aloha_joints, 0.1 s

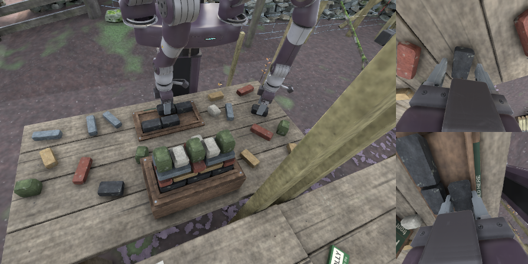R joints -19 60 28 124 0 -33 101, 234 -129 852, 0 0 -100, -99 -14 0, 45. L joints 34 36 65 79 -57 0 -97, 286 340 839, -1 -1 -100, -87 50 0, 68. Torso joints 849. Base. Camera 878 -183 1513, -58 20 -79, 23 97 8
[0.595, 0.635, 1.137, 1.386, -0.994, -0.008, -1.692, 0.72, -0.333, 1.049, 0.488, 2.172, 0.005, -0.573, 1.761, 0.48, 0.849, 0.000, 0.000, 0.000]

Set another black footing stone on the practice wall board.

[0.596, 0.664, 1.177, 1.314, -0.995, -0.008, -1.691, 0.72, -0.334, 1.087, 0.496, 2.135, 0.004, -0.583, 1.762, 0.38, 0.850, 0.000, 0.000, 0.000]
